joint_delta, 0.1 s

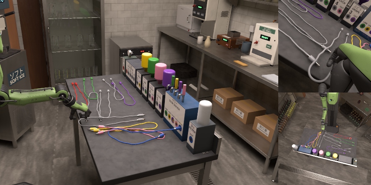R joints -3 -6 92 -55 1, 461 -101 42, -5 10 -99, 100 -1 -5, 29, tips 16 17 107, 16 77 108, 6 44 75, -10 40 66. Torso joints 917. Base. Camera 194 -1440 845, 38 82 -42, 91 -41 4

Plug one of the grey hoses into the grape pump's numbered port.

R500498520480499501t500500500i500500500m500500500r500500500 B500500500
